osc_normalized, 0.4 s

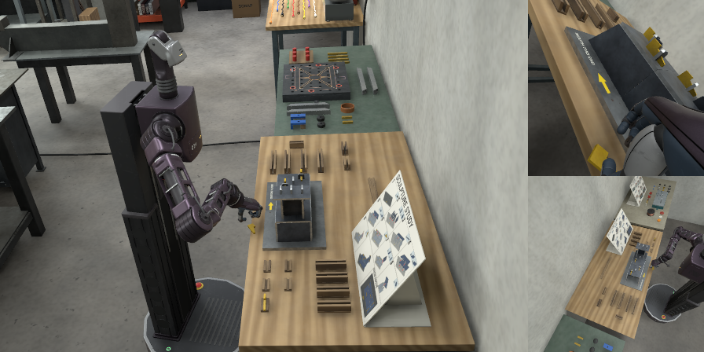R 303 -39 36, 0 0 -100, 76 65 0, 20, tips 13 17 91, 14 62 92, 5 37 63, -8 34 56, -18 33 50. Base. Camera 805 -1489 1246, -24 80 -56, 97 24 -7

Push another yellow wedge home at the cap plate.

[-0.003, -0.005, -0.091, 0.000, 0.000, 0.000, 0.49, 0.000, 0.000, 0.000, 0.000, 0.000, 0.000, 0.000, 0.000, 0.000, 0.000, 0.000, 0.000, 0.000, 0.000, 0.000, 0.000, 0.000, 0.000]
